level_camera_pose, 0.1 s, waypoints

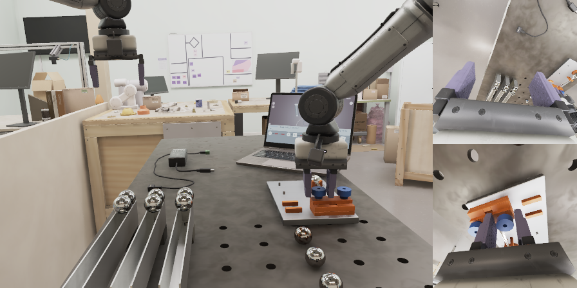R 200 247 643, 0 100 0, -98 0 18, 33. L -233 20 809, 0 100 0, 97 0 24, 94. Base. Camera 1262, -1 22 98, 100 4 0
R550562411500600500402500518033 L442505452500600500597500524094 B500500500

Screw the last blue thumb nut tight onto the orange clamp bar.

R550562411500600500405500469033 B501500500
